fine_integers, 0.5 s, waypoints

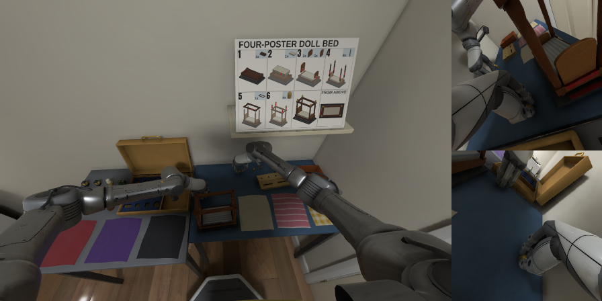R 711 -130 22, 10 -2 -99, 18 98 0, 6, tips 16 37 134, 26 59 136, 7 59 135, -11 45 63. L 549 98 21, 1 0 -100, -17 99 0, 5, tips 17 -39 135, 25 -60 136, 6 -61 136, -11 -54 132. Base. Head -4 45. Camera 138 -5 782, 70 -5 -71, -7 -100 0
71149,-13037,2190,2734,30249,-167,587,1631,3706,13432,2576,5945,13552,702,5880,13525,-1081,4502,6286,54936,9752,2084,-2677,31250,-20,522,1658,-3893,13471,2525,-5999,13611,617,-6071,13571,-1094,-5387,13160,0,0,0,-688,7848

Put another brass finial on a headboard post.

68704,-13283,7004,2593,30254,-179,0,1630,4500,13233,2475,5442,13350,602,5580,13325,-1082,4636,6119,54806,9815,7533,-2683,31332,4,0,1764,-4821,13156,2381,-5376,13402,611,-5859,13435,-1096,-5379,13161,-13,-2,3,-687,7843
